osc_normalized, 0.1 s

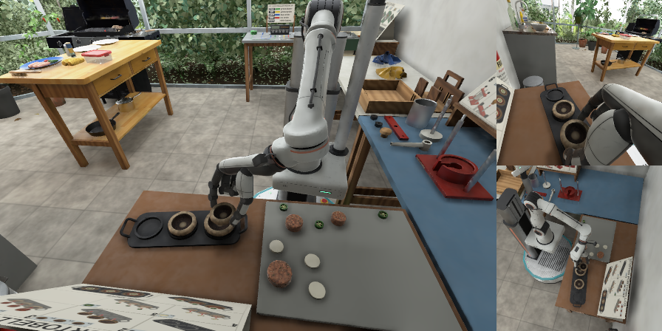R 516 -187 101, 40 -24 -88, -51 -86 0, 40, tips 22 24 176, 21 107 178, 9 64 89, -14 60 80, -31 60 72. Camera 890 -6 580, -75 -22 -63, -25 97 -3

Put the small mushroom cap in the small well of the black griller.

[0.027, -0.142, -0.001, -0.003, 0.000, -0.072, 0.63, 0.000, 0.000, 0.000, 0.000, 0.000, 0.000, 0.000, 0.000, 0.000, 0.000, 0.000, 0.000, 0.000, 0.000, 0.000]
